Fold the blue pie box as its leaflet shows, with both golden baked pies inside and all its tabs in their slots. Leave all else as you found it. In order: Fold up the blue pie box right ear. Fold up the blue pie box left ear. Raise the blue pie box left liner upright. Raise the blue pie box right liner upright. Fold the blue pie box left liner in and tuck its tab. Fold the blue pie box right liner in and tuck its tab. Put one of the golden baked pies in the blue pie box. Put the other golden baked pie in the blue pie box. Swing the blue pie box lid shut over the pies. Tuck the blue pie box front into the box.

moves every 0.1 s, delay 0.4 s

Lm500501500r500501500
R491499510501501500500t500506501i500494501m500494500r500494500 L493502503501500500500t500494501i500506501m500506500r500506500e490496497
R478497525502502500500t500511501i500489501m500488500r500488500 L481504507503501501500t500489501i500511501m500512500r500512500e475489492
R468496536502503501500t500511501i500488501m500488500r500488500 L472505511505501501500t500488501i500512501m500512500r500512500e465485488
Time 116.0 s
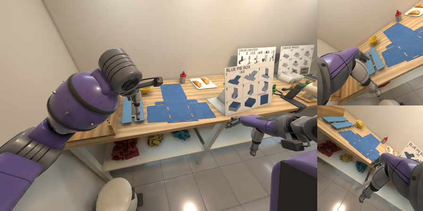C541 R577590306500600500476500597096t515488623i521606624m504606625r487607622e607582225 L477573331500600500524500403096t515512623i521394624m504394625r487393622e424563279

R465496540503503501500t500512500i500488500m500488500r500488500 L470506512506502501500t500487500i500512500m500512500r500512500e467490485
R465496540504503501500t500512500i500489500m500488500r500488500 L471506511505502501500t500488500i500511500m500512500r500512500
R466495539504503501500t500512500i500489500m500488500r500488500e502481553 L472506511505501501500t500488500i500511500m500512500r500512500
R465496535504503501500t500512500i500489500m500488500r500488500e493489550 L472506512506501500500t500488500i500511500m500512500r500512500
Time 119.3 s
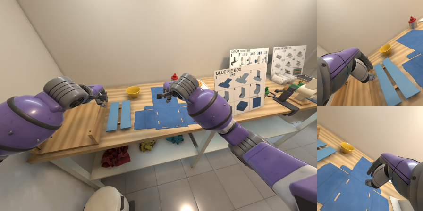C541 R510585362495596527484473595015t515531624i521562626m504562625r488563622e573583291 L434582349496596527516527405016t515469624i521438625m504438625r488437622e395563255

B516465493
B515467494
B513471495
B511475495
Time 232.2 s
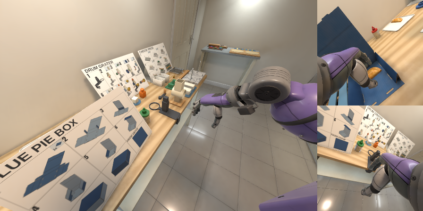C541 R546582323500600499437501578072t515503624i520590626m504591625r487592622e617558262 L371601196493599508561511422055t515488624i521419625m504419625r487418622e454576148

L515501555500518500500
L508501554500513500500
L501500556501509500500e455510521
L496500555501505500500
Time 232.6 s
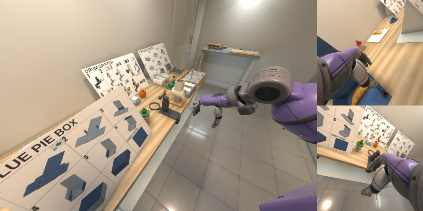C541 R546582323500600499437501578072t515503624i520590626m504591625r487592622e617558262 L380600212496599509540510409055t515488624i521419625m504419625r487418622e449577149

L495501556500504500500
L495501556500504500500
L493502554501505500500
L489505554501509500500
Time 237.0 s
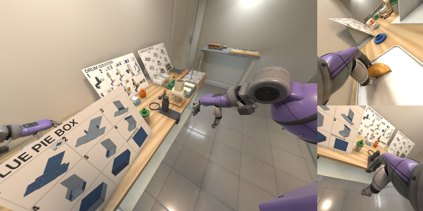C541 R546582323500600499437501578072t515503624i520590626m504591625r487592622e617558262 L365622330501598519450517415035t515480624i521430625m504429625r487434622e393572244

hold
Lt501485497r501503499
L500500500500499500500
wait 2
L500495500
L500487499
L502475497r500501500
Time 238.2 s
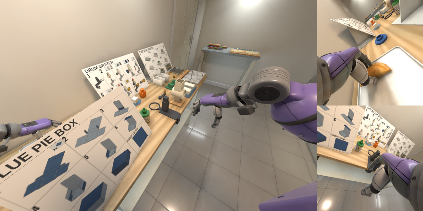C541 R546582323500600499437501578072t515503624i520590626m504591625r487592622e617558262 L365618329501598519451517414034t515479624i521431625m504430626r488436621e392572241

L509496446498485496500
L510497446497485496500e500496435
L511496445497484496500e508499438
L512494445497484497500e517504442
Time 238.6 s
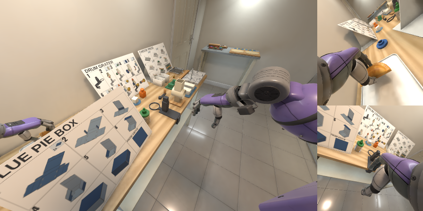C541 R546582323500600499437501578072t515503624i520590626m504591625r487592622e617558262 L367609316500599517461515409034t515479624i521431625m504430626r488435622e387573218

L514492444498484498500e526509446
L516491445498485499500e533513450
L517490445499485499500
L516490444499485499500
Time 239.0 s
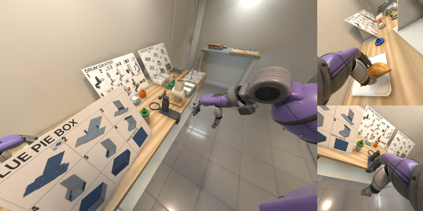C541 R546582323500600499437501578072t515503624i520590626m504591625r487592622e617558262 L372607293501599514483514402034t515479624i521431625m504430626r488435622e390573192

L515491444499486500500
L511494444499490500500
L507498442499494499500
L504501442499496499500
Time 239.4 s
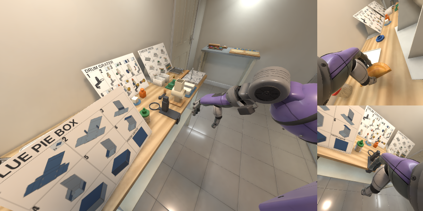C541 R546582323500600499437501578072t515503624i520590626m504591625r487592622e617558262 L379603270499599513505513401034t515479624i521431625m504430626r488435622e406579171

L503501442499496499500
L500500441500493500500
L497499443500490500500
L491498443499486499500
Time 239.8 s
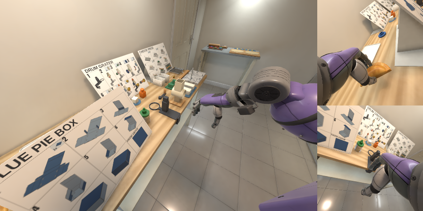C541 R546582323500600499437501578072t515503624i520590626m504591625r487592622e617558262 L383600247498599513518513402034t515479624i521431625m504430626r488435622e426578156

L485496443499482499500
L482495444500481500500e528495495
L482495446500480500500
L484501456499480501500
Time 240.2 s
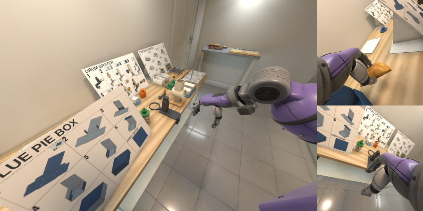C541 R546582323500600499437501578072t515503624i520590626m504591625r487592622e617558262 L383600223496599512529513405034t515479624i521431625m504430626r488435622e446575148

L485507467498480503500t499485496m501506498
L486510476498481504500
L486511477498480504500
L486511478498480505500
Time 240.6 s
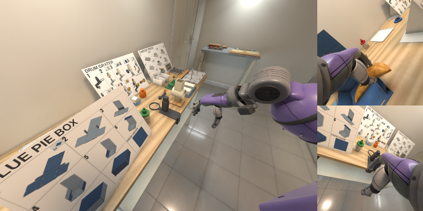C541 R546582323500600499437501578072t515503624i520590626m504591625r487592622e617558262 L376597199493599511554513417034t515479624i521431625m504430626r488435622e456573146

L487511479499482505500
L492507487499488503500
hold
hold
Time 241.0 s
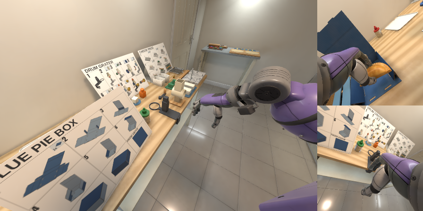C541 R546582323500600499437501578072t515503624i520590626m504591625r487592622e617558262 L370602188486599505575514436034t515479624i521431625m505430625r488435622e462576149

hold
L497513501500499500500
L494526503500497500500
L492532504500496500500
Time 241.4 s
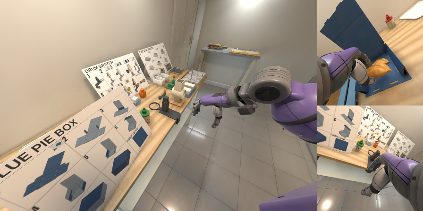C541 R546582323500600499437501578072t515503624i520590626m504591625r487592622e617558262 L367604184482598502583517447034t515479624i521431625m505430625r488435622e464578150

L493528504500497500500e498506505
L494523504e498502501
L496517503t501484497e497503502
L497512503
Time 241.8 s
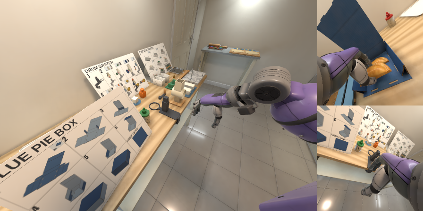C541 R546582323500600499437501578072t515503624i520590626m504591625r487592622e617558262 L365610184482598502584516448034t515479624i521431625m505430625r488435622e463581152

L498508502
L499504501
hold
hold
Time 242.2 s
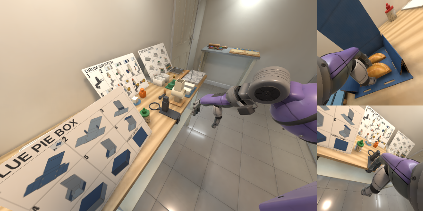C541 R546582323500600499437501578072t515503624i520590626m504591625r487592622e617558262 L363620186482598501585516451034t515479624i521431625m505430625r488435622e462584155

hold
R496488501501501501500t500494500i501506500m500505500r500505500 Lt500492499i499504499m500503499
R491475503502502502500t500489500i501512500m500511500r500510500 L500501500t500499500i500500501m500501500r500501500
R489469503503502502500t500486499i500514499m500514500r500512500 L500500500t500501500i500499500m500499500r500499500
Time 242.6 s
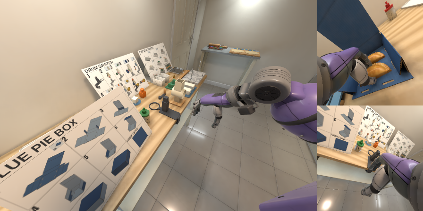C541 R546582323500600499437501578072t515503624i520590626m504591625r487592622e617558262 L362622186482598501585516451034t515479624i522431625m505430625r488435622e462584155

R489469503503501502500i500509498 L500498499t500501500i500498500m500498500r500498500
R489469503503502502500r500506500 L501490499t500502500m500498500r500497500
R490469504502502502500 L502480499500501500500t500503500i500497500m500497500r500496500
R490469504503502502500 L504472500501506498500t500505500i500492500m500493500r500489500
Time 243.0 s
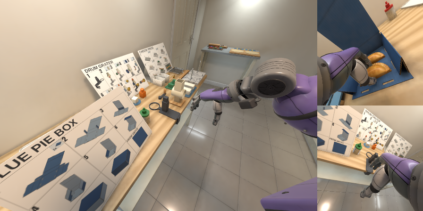C541 R543574324498600501439498579094t515492624i521603625m504601625r487601622e617554266 L362621186482598501585516451036t515481624i521430626m504429626r488435622e462584155

R489470503503502502500 L505470501503511495500r500489500
R489470503503502502500 L507471504503515494500t500502500r500491500
R489470503502501502500 L508473508502517494500
R490470504502501502500 L511480518501518496500
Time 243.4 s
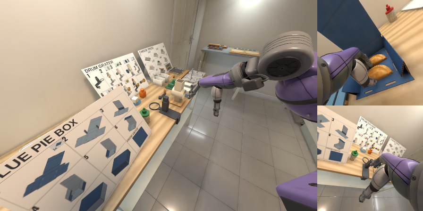C541 R539560326496600506441493581096t515488623i521603625m504606625r487607622e613551274 L363614186483598502584516448044t515484624i521426626m504425626r488429622e461580151

R490472503503502502500 L514487528499518498500
R493480502 L515491532498518499500
R496488501 L516491533498518499500
R498496501 L516491533498518498500e482497499
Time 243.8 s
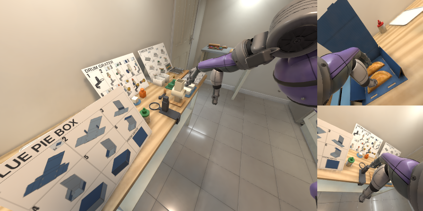C541 R534547327493599509443488582096t515488623i521603625m504606625r487607622e607550285 L367603190491599507570511430050t515486624i521421626m504421626r488421622e455570145

L516490533498518498500
L515491533498518499500
L516491533498518499500
L516491533498518499500
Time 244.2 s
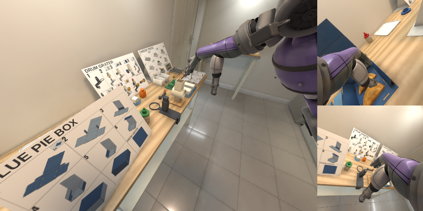C541 R532541328492599511445486582096t515488623i521603625m504606625r487607622e603548290 L374599204495600506549508413050t515486624i521421626m504421626r488420622e449568144

L515491532498518499500
L516491533498518499500
L516490534498518499500
L516490533499518499500
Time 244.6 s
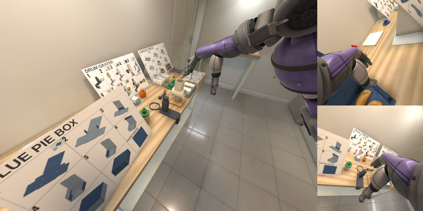C541 R532542328492599511445486582096t515488623i521603625m504606625r487607622e603548290 L381596218497600503525504403050t515486624i521421626m504421626r488420622e438565144

L515491531499517498500
L509495519499511499500
L503498507
hold
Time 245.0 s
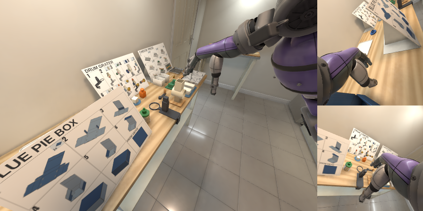C541 R532542328492599511445486582096t515488623i521603625m504606625r487607622e603548290 L387592232499600501499501400050t515486624i521421626m504421626r488420622e423563148

hold
hold
B499502502
B496506507
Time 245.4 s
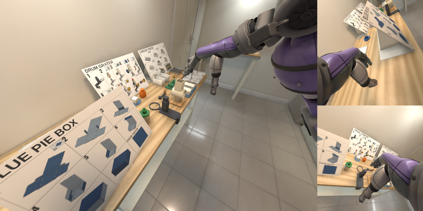C541 R532542328492599511445486582096t515488623i521603625m504606625r487607622e603548290 L390590237500600500489500401050t515486624i521421626m504421626r488420622e417561151

B493510513
B491514518
B489518522
B486521526
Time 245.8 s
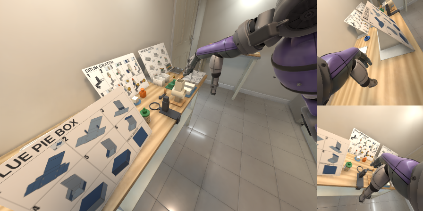C541 R532542328492599511445486582096t515488623i521603625m504606625r487607622e603548289 L390590236500600500489500401050t515486624i521421626m504421626r488420622e417561150

B483525530
B481527534
B479531539
B477533542
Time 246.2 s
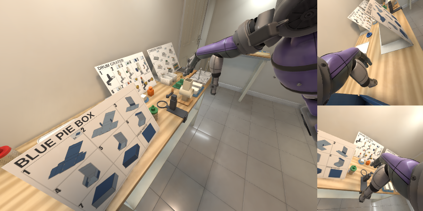C541 R532542328492599511445486582096t515488623i521603625m504606625r487607622e603548289 L390590236500600500489500401050t515486624i521421626m504421626r488420622e417561150

B476535543
R500499499 B475536545
B474537548
B473538549
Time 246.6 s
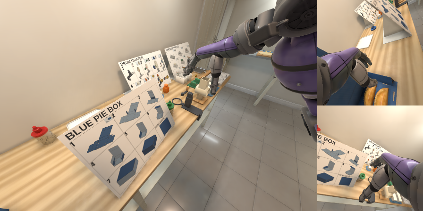C541 R532542328492599511445486582096t515488623i521603625m504606625r487607622e603548289 L390590237500600500489500401050t515486624i521421626m504421626r488420622e417561150

B473538548
B473538548
B474538547
B475536546
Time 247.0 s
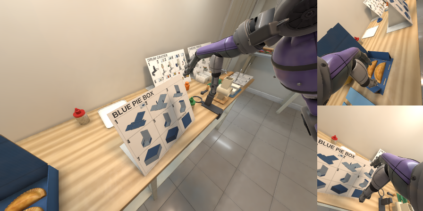C541 R532542328492599511445486582096t515488623i521603625m504606625r487607622e603548290 L390590237500600500489500401050t515486624i521421626m504421626r488420622e418561150

B476535544
B477533543
B479531539
B481529536
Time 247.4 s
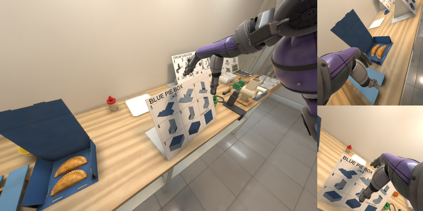C541 R532541328492599511445486582096t515488623i521603625m504606625r487607622e603548290 L390590237500600500489500401050t515486624i521421626m504421626r488420622e418562151

B483526532
B485523528
B487519524
B489515519
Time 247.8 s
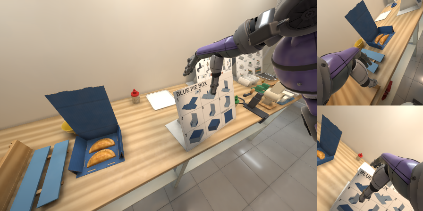C541 R532541328492599511445486582096t515488623i521603625m504606625r487607622e603548290 L390590237500600500489500401050t515486624i521421626m504421626r488420622e417562151

B492511514
B495507509
hold
hold
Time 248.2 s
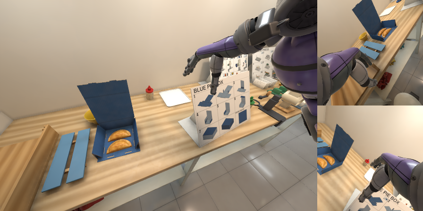C541 R532541328492599511445486582096t515488623i521603625m504606625r487607622e603548290 L390590237500600500489500401050t515486624i521421626m504421626r488420622e418562151

hold
R483499506501500501500 L514503519505507498500t500493500i500505500m500505500r500505500
R464498510503501502500 L527506537511514496500
R455498513504501502500 L532507546513516496500t500494500i500505500m500505500r500505500
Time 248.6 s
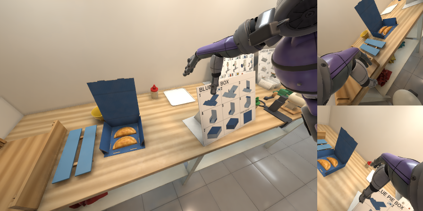C541 R532541328492599511445486582096t515488623i521603625m504606625r487607622e603548290 L390590237500600500489500401050t515486624i521421626m504421626r488420622e417562151

R455498514504501502500 L533507548513516496500t500499500i500501500m500501500r500504500
R457498513504501502500 L534507546513517495500t500493499i500505499m500503499
R457498513504502502500 L534507546514518495500t500499500i500503500m500503500
R457498513504501502500 L531507547513518495500t500496499i500504499
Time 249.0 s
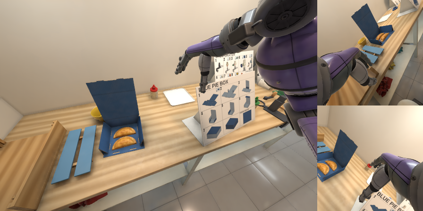C541 R520541332490598514446483582096t515488623i521603625m504606625r487607622e593548298 L399592249505599511474512404039t515480624i521425626m504426626r488425622e413566155

R456498513504501503500 L530506549511520495500t501489498i499507499m500504499
R458498513504501503500 L526505549508523495500t500501500i500499500m499500500
R460498512504501502500 L521504548505526495500i500498501e456486562
R466498511503501502500 L515504541503523496500e464483560
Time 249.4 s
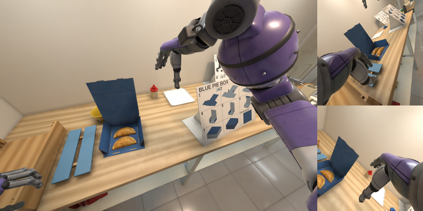C541 R502540337489597520448477582096t515488623i521603625m504606625r487607622e577548308 L413595269516595526453531417032t515477624i521429625m504429625r488428622e403571167

R471499509503501502500 L511503534503519497500
R474499507503501502500 L511502532503518498500
R473498508502501502500 L512503534503519498500e510531558
R467498510503501502500 L515504541503522497500e522539572
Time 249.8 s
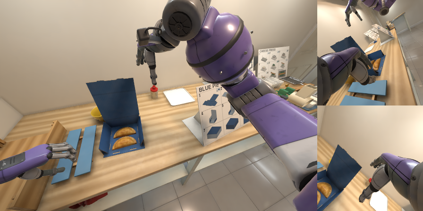C541 R485539343486596524450472582096t515488623i521603625m504606625r487607622e563547312 L423597288532592525431540440032t515476624i521429625m504429625r488428622e387566191

R463499512503501502500 L517505542503523496500e525528576
R460499513504501503500 L516508535502521496500
R459498513504501503500 L511510523502516497500
R457497512504501503500 L506507511501509498500
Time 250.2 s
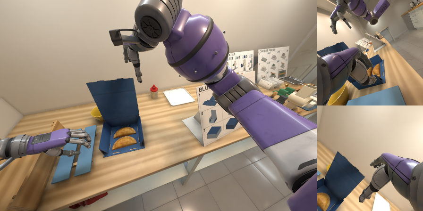C541 R473538347484595528452468582096t515488623i521603625m504606625r487607622e553545314 L428599303541589517418545464033t515477624i521429626m503429625r488428622e389577217

R457497512504501502500
R457498512504501502500
R462498511504501503500
R478499507 L500500500
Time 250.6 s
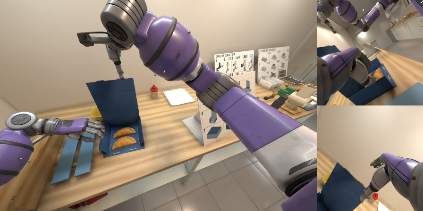C541 R455537352482593532454463581096t515488623i521603625m504606625r487607622e538543314 L434602313549587508415550486033t515477624i521429626m503429625r488428622e397581238

R494499503
hold
hold
hold
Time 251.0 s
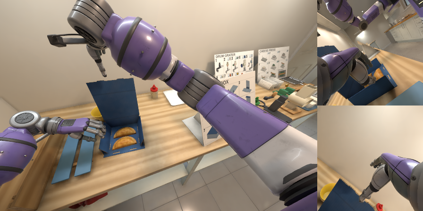C541 R441537357480591537456458580096t515488623i521603625m504606625r487607622e527541312 L434602313549587508415550486033t515477624i521429626m503429625r488428622e397581238

hold
R499500499 L500500499
hold
hold
L499500500
